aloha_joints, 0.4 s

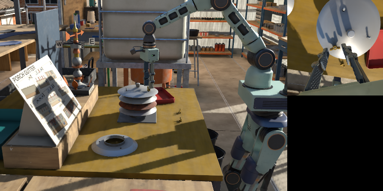R joints -9 35 -10 84 6 62 -29, 586 19 1075, 0 0 -100, 46 -89 0, 44. Torso joints 437. Base. Camera 556 1664 1548, 3 -95 -31, -100 -4 1
[-0.154, 0.607, -0.175, 1.459, 0.108, 1.086, -0.513, 0.32, 0.437, 0.000, 0.000, 0.000]

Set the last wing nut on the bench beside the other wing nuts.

[-0.162, 0.616, -0.186, 1.473, 0.118, 1.063, -0.460, 0.32, 0.437, 0.000, 0.000, 0.000]
